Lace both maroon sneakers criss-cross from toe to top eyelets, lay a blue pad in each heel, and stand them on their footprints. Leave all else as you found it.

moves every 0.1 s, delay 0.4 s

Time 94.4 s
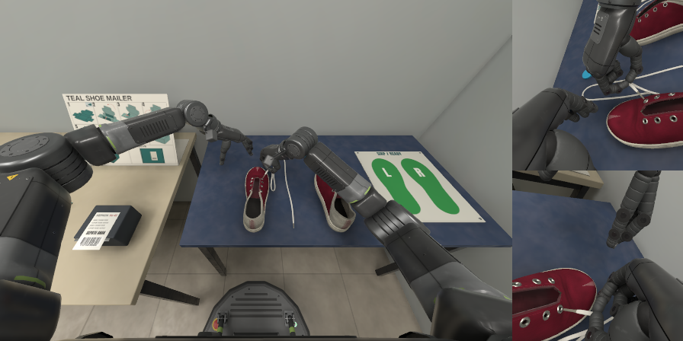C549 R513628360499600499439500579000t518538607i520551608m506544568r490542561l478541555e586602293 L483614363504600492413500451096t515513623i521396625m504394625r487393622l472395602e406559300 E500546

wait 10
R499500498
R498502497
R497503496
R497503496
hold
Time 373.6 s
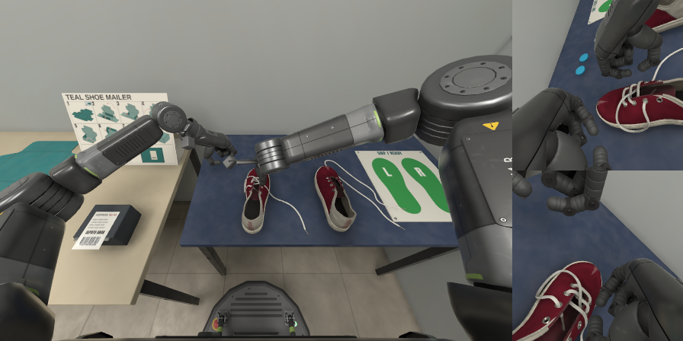C550 R505621341502600495494506600004t517534607i518560608m507544574r490540566l479539559e575533309 L473610351504600492412500452005t518468607i518438608m506457574r490460566l479461560e396575289 E500546

R502514498e501521502
hold
L501500498
hold
hold
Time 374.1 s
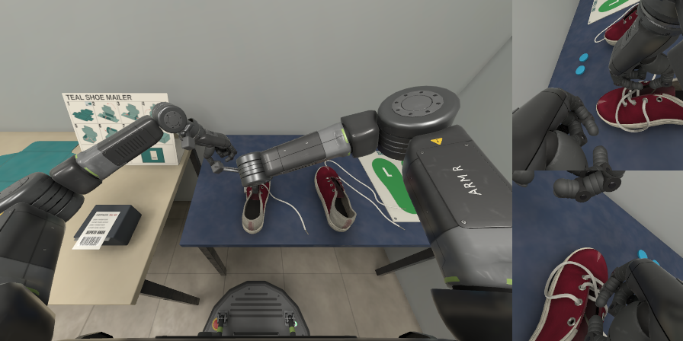C549 R502629339503600494516506599004t517534607i518560608m507544574r490540566l479539559e569546313 L473611351504600492412500452005t518468607i518438608m506457574r490460566l479461560e397575289 E500546

hold
hold
R502499499
hold
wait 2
R501502499
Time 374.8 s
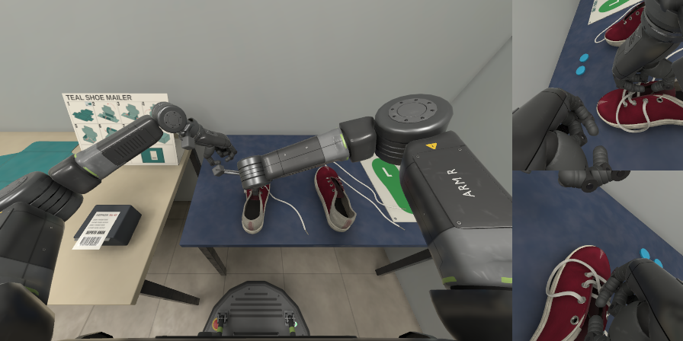C549 R502631339503600494515506599004t517534607i518560608m507544574r490540566l479539559e569547313 L473610351504600492412500452005t518468607i518438608m506457574r490460566l479461560e396575289 E500546

R501505499
R500508499
R500507499500501500500
R500507498
R501507498
hold
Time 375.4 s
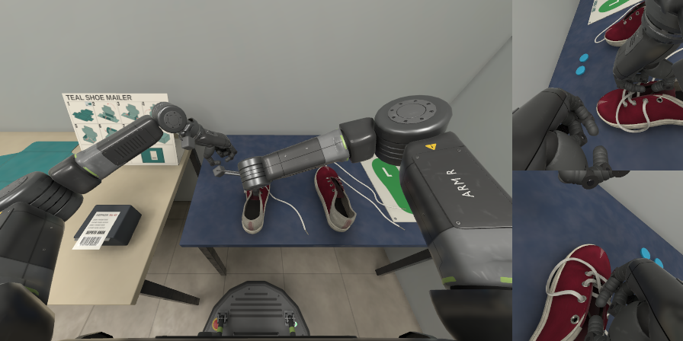C549 R503632338503600494515506599004t517534607i518560608m507544574r490540566l479539559e569548313 L473610351504600492412500452005t518468607i518438608m506457574r490460566l479461560e396575289 E500546

hold
R501502498m499499502
Rt500505500i500495500
Rm500500501
Ri500495500
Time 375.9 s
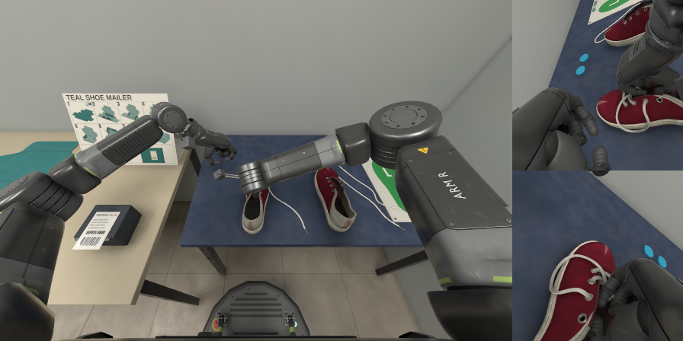C549 R502635339503600494516505599004t517534607i518560608m507544573r490540566l479539559e568551313 L473610351504600492412500452005t518468607i518438608m506457574r490460566l479461560e396575289 E500546

Ri501494500
hold
Rt500501500i501495499
Rt500504500i501494498
hold
Rt500502499i500498498
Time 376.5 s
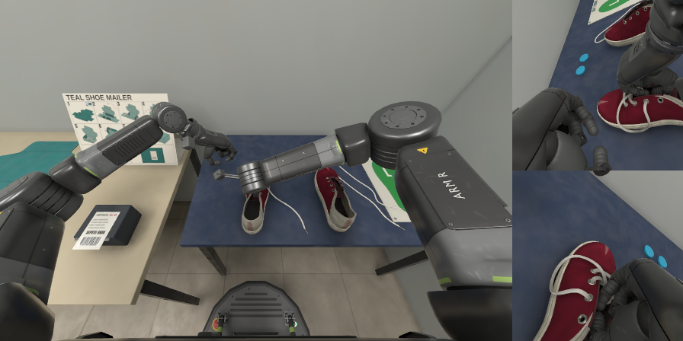C549 R502635338503600494516505599000t517538607i519555609m507544572r490540566l479539559e568551313 L473610351504600492412500452005t518468607i518438608m506457574r490460566l479461560e396575289 E500546

Rt500503498i500496497r500500499
Rt501505496i501494495m500500498r500500497l501500497
Rm500500497
R502499499i501494496r500500497
R502494499m500500497r500500497l500500498
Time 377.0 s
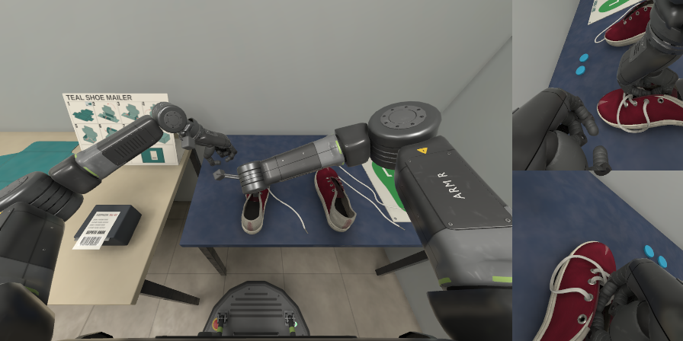C549 R502635338503600494516505599000t517539608i519552610m507543572r490540566l479539559e568551313 L473610351504600492412500452005t518468607i518438608m506457574r490460566l479461560e396575289 E500546

R502489500m500500497l500500498
R502484501m500500497r500500497l500500498
R505482502500498498500m500500497l501501498
R509482503501495494500m500501498r500501498
R514483505502491490500r500501498l500501498e500481498
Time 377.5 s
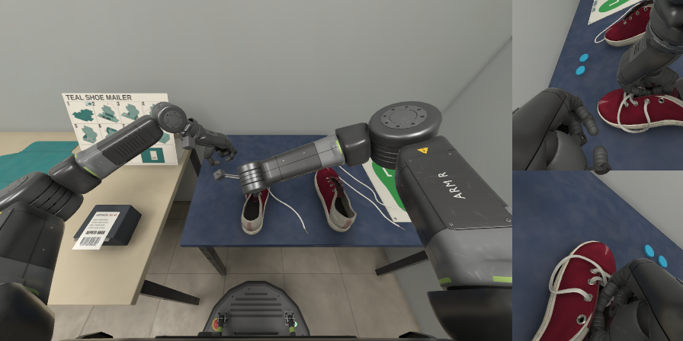C549 R502635338503600494516506598000t517539607i519552608m507544569r490540562l479539556e568550313 L473610351504600492412500452005t518468607i518438608m506457574r490460566l479461560e396575289 E500546

R518485504502489487500e504482497
R520486503502487486500r499501499l500501499e508490497
R521487503502487486500e508496498
R518490502501489487500r500502499
R514491502501492490500
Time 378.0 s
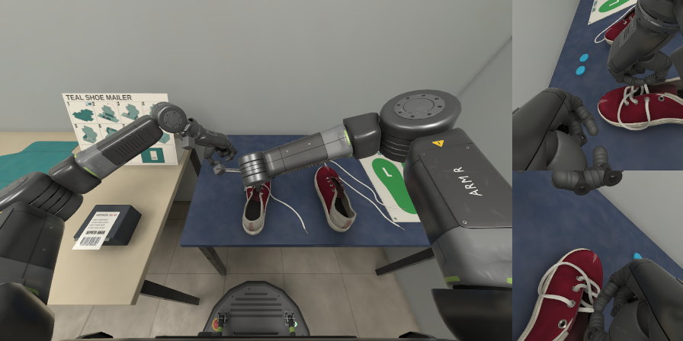C549 R506627340511599496510503599000t518539607i519552608m507545565r490541559l479540553e570544312 L473610351504600492412500452005t518468607i518438608m506457574r490460566l479461560e396575289 E500546

R508493502501495494500
R504497500
hold
hold
hold
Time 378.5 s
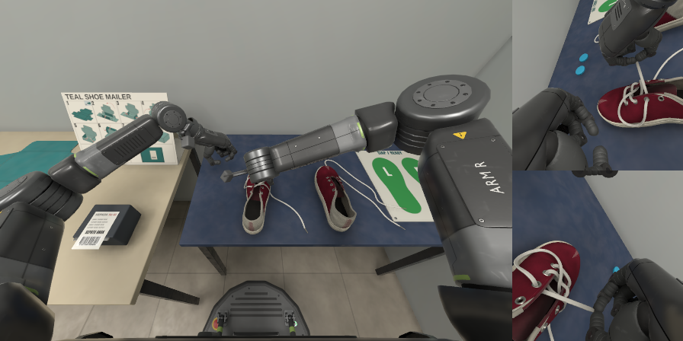C550 R515621342533594503491500600000t518539607i519552608m507545565r490542557l479541552e573539311 L473610351504600492412500452005t518468607i518438608m506457574r490460566l479461560e396575289 E500546

hold
hold
R500499498
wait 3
R510493505500496500500
R520485512500492500500
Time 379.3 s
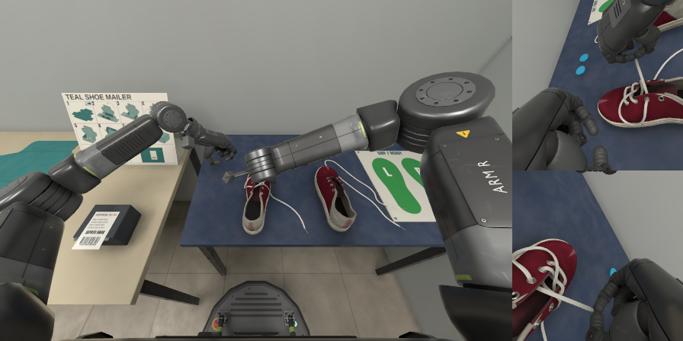C550 R516620342535594504489500599000t518539607i519552608m507545565r490543557l479541552e573539311 L473610351504600492412500452005t518468607i518438608m506457574r490460566l479461560e396575289 E500546

R528480516500490501500
R529480516500490501500
R529479516500489500500e533487484
R528479516500489500500e530486483
R525481514500491500500
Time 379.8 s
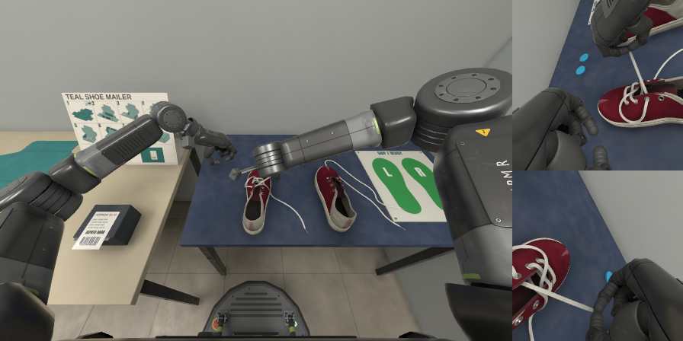C550 R521617346534594506482500598000t518539607i519552608m507545565r490543557l479541552e578537310 L473610351504600492412500452005t518468607i518438608m506457574r490460566l479461560e396575289 E500546

R522484511500494501500
R516488507
R512490505500499500500
R509492503
R508493503
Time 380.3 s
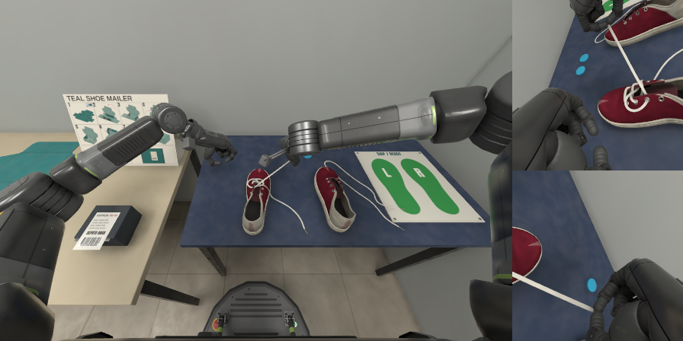C549 R533609355532594512466500594000t518539607i519552608m507545565r490543557l479541552e594531302 L473611351504600492412500452005t518468607i518438608m506457574r490460566l479461560e396575289 E500546

R506495501
R503497500
hold
hold
hold
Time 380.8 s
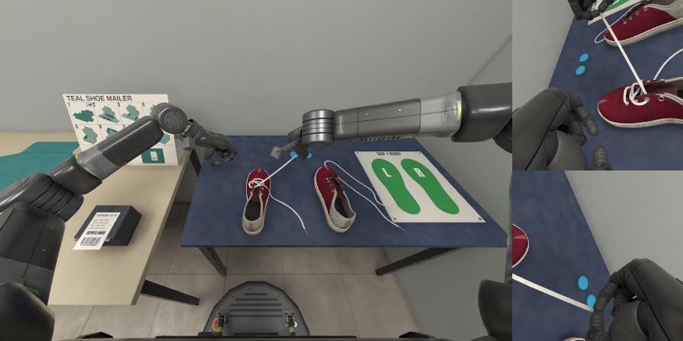C549 R539605357532594512464500593000t518539607i519552608m507545565r490543557l479541552e600530299 L473611351504600492412500452005t518468607i518438608m506457574r490460566l479461560e396575289 E500546

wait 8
R503497500
R506495500
R508494501
R508494500
R508494501
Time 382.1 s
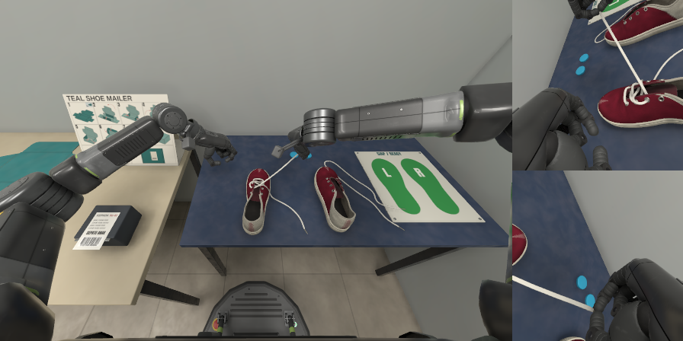C549 R539604357532594512464500593000t518539607i519552608m507545565r490543557l479541552e601530298 L473611351504600492412500452005t518468607i518438608m506457574r490460566l479461560e396575289 E500546

R508494501500499500500
R508494501
R507494500
R504496500
hold
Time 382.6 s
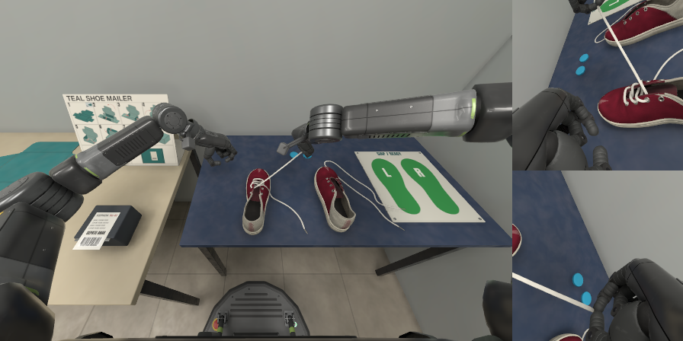C549 R542602358532594512464500593000t518539607i519552608m507545565r490543557l479541552e603529296 L473611351504600492412500452005t518468607i518438608m506457574r490460566l479461560e396575289 E500546

hold
hold
R498513498500500502500e499506503
R495529496499500505500e499515506
R491546495497500508500e499524509
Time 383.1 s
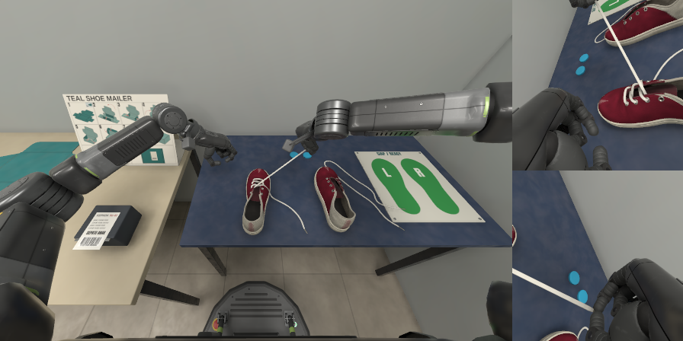C549 R545601359532594512463500593000t518539607i519552608m507545565r490543557l479541552e605529295 L473611351504600492412500452005t518468607i518438608m506457574r490460566l479461560e396575289 E500546

R490553495496500510500
R489556495496500511500
R489555494497501510500
R493546494498506509500e499533505
R497536492499511508500e497527504
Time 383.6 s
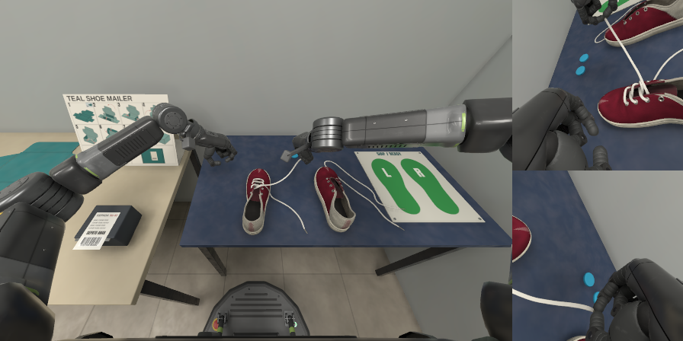C549 R542614358525596510463500593000t518539607i519552608m507545565r490543557l479541552e605534297 L473611351504600492412500452005t518468607i518438608m506457574r490460566l479461560e396575289 E500546

R501522492499516507500
R504512492500519505500
R506506493500521503500
R506505492500521503500
R505505492500521503500
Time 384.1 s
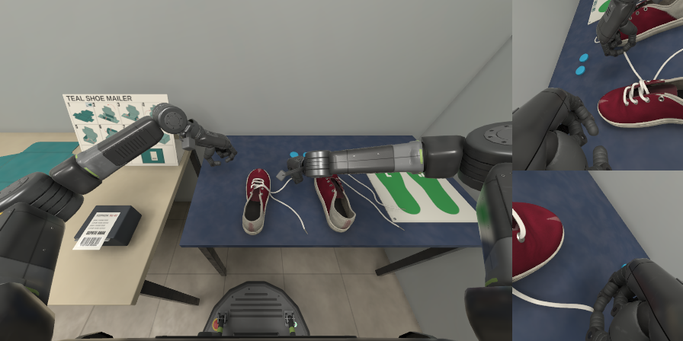C549 R538637355510599503473500596000t518539607i519552608m507545565r490543557l479541552e604551300 L473611351504600492412500452005t518468607i518438608m506457574r490460566l479461560e396575289 E500546

R504505492501521503500e495508503
R503506492501520503500e493508504
R503505492501520503500e493509504
R502505491501521503500e492511504
R502505491501521503500
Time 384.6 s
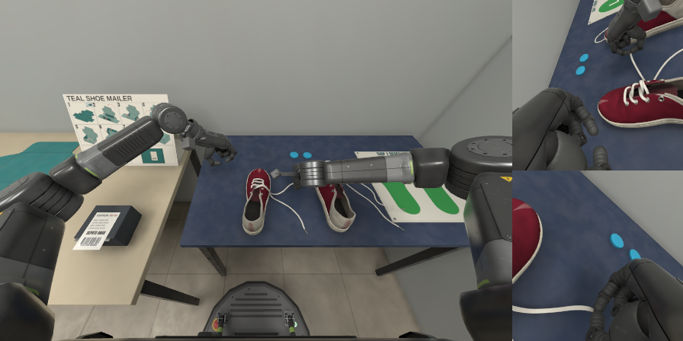C549 R541641351504600500509499600000t518539607i519552608m507545565r490543557l479541552e604558300 L473611351504600492412500452005t518468607i518438608m506457574r490460566l479461560e396575289 E500546

R501505492501520503500
R501505493502521503500
R500505492502521503500
R499504492502521503500e490510504
R499505492502520502500e488510505
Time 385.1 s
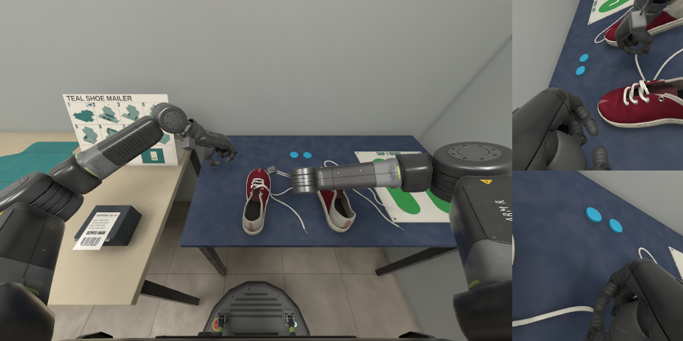C549 R542644347499600501543499590000t518539607i519552608m507545565r490543557l479541552e601563302 L473610351504600492412500452005t518468607i518438608m506457574r490460566l479461560e396575289 E500546

R498505493503520502500e488511504
R498507492504520503500e489514502
R497507492505519504500e490514501
R496507493507514505500
R496506494508509505500
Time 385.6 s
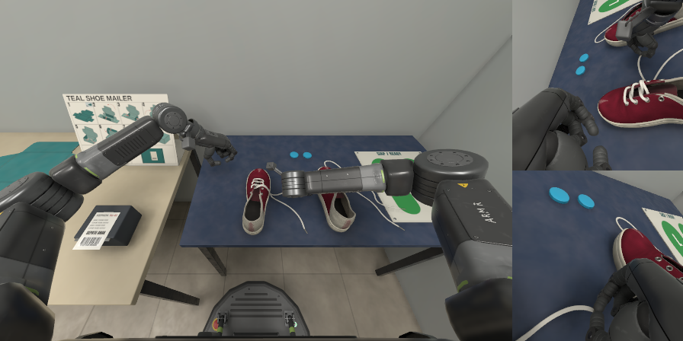C549 R541647344495600506572499569000t518539607i519552608m507545565r490543557l479541552e596568303 L473611351504600492412500452005t518468607i518438608m506457574r490460566l479461560e396575289 E500546

R497505490506504503500
R498505487504502502500
R498503489t500502499i500498498m500500502r499499502l500500501
Rt500497499i499505499r499500504l501499504
Rt500494500i499509499m499499504r500499504l501497505
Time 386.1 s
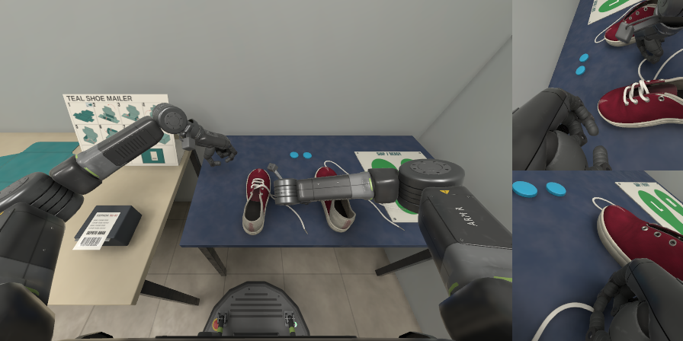C549 R539651342490598518587500549000t518539607i519552608m507545565r490543557l479541552e593575303 L473611351504600492412500452005t518468607i518438608m506457574r490460566l479461560e396575289 E500546

Rt500493500i499510500m499500504l501498505
Ri499506500r500500502l500499504
Rt500498500m500500502r500500502
Rm500500502
Rm500500502r500500502
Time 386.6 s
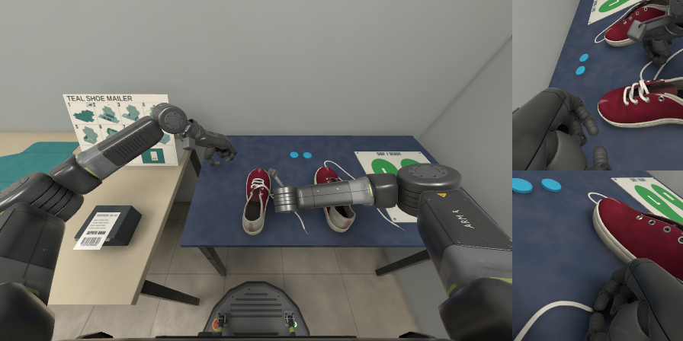C549 R539652338489597520588500548001t517535606i518558607m506544568r490542561l479539556e593578303 L473611351504600492412500452005t518468607i518438608m506457574r490460566l479461560e396575289 E500546

Rm500500502
Rm500500502r500499501
Rm500500502r500499501
hold
Rm500500501r500499501
R501492499500498500500
R501480499500495500500
R501472499500490500500e512480500
R501473499499485500500e515477498
R501478500499481500500e517479495
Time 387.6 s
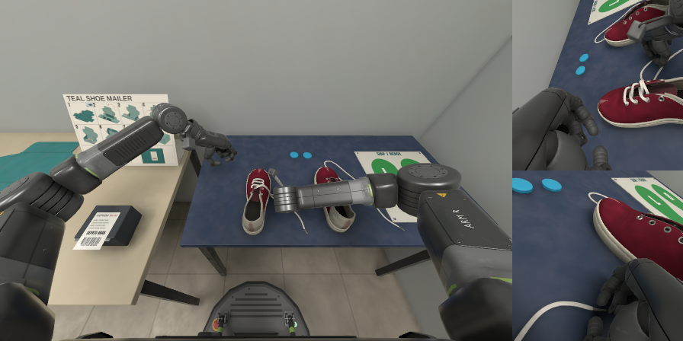C549 R539652338489597520588500548006t517532606i518562608m506544573r490540565l479539560e593578303 L473611351504600492412500452005t518468607i518438608m506457574r490460566l479461560e396575289 E500546

R501481501500479499500e518481493
R500484502500479499500
R500486503500479499500
R500488504500480499500
R500489505500479499500
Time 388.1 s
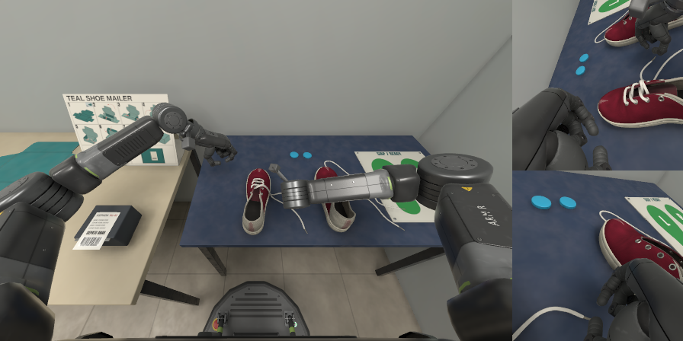C549 R539642338486598517577500564006t517532606i518562608m506544574r490540566l479539560e599569302 L473610351504600492412500452005t518468607i518438608m506457574r490460566l479461560e396575289 E500546

R500490505500479499500e513485491
R500491506500479499500
R500491506500479498500
R501492506500480498500
R500491506501480499500
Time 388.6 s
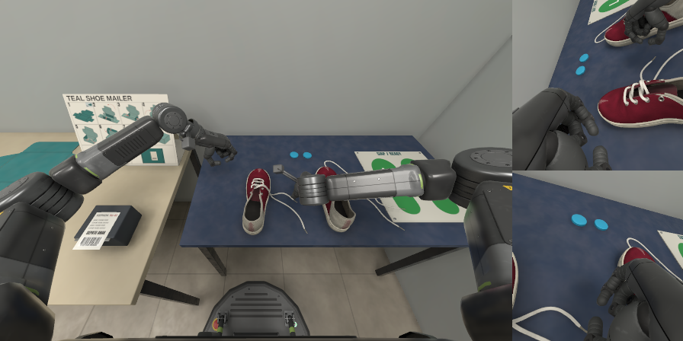C549 R539635340483598511549499587006t517532606i518562608m506544574r490540566l479539560e608562297 L473611351504600492412500452005t518468607i518438608m506457574r490460566l479461560e396575289 E500546

R500492505501479499500
R499492505500479499500e507487493
R499492506500479498500e505486495
R500491506500480498500e502485497
R500492505500480498500e502487497
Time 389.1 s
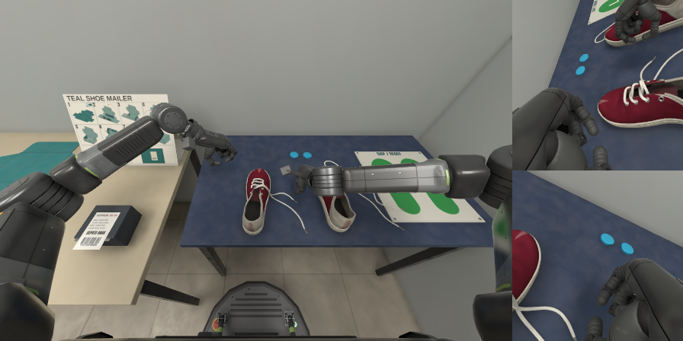C549 R538631343483598505515498599006t517532606i518562608m506544574r490540566l479539560e614556293 L473611351504600492412500452005t518468607i518438608m506457574r490460566l479461560e396575289 E500546

R499491506500479499500e501484498
R499492506500479499500
R499492505500479498500e499490500
R499491505501479498500e499495500
R500491505501479498500e498496501
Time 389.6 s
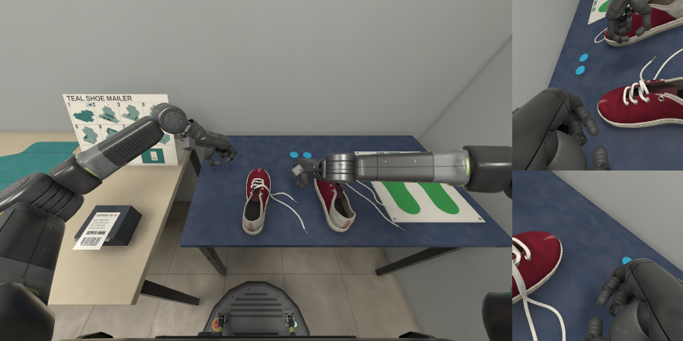C549 R538628346485599499479497598006t517532606i518562608m506544574r490540566l479539560e616549290 L473611351504600492412500452005t518468607i518438608m506457574r490460566l479461560e396575289 E500546

R500492505501479498500e496494503
R499492506500479498500e496499504
R499492505500479498500e497506504
R498491505500479499500e497510504
R498492504500479499500e497512504
